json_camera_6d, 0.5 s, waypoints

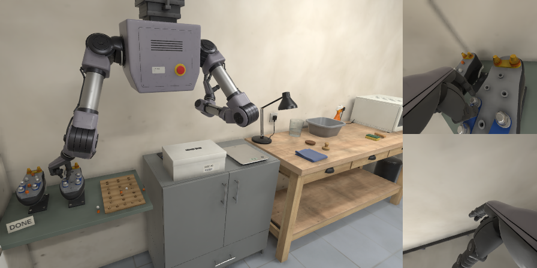R 99 -338 1372, 66 -74 10, -72 -59 37, 96, tips 15 -12 123, 26 105 124, 5 106 125, -16 106 122, -40 102 103. L -693 216 1164, -3 94 35, 99 7 -11, 11, tips 15 -28 124, 22 -65 126, 5 -44 74, -11 -40 66, -27 -37 59. Base. Camera 813, 3 -94 -34
{"right": {"position": [0.099, -0.338, 1.372], "rotation": [0.214, 0.314, 0.925, -0.716, -0.594, 0.368], "gripper": 0.096, "thumb": [0.015, -0.012, 0.123], "index": [0.026, 0.105, 0.124], "middle": [0.005, 0.106, 0.125], "ring": [-0.016, 0.106, 0.122], "little": [-0.040, 0.102, 0.103]}, "left": {"position": [-0.693, 0.216, 1.164], "rotation": [0.130, -0.342, 0.931, 0.991, 0.071, -0.112], "gripper": 0.011, "thumb": [0.015, -0.028, 0.124], "index": [0.022, -0.065, 0.126], "middle": [0.005, -0.044, 0.074], "ring": [-0.011, -0.040, 0.066], "little": [-0.027, -0.037, 0.059]}, "base": [0.000, 0.000, 0.000]}

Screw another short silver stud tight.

{"right": {"position": [0.099, -0.338, 1.372], "rotation": [0.214, 0.324, 0.921, -0.708, -0.598, 0.375], "gripper": 0.096, "thumb": [0.015, -0.012, 0.123], "index": [0.026, 0.105, 0.124], "middle": [0.005, 0.106, 0.125], "ring": [-0.016, 0.106, 0.122], "little": [-0.040, 0.102, 0.103]}, "left": {"position": [-0.691, 0.217, 1.164], "rotation": [-0.811, -0.225, 0.539, 0.584, -0.262, 0.769], "gripper": 0.011, "thumb": [0.015, -0.028, 0.124], "index": [0.022, -0.064, 0.126], "middle": [0.005, -0.044, 0.074], "ring": [-0.011, -0.040, 0.065], "little": [-0.027, -0.037, 0.059]}, "base": [0.000, 0.000, 0.000]}
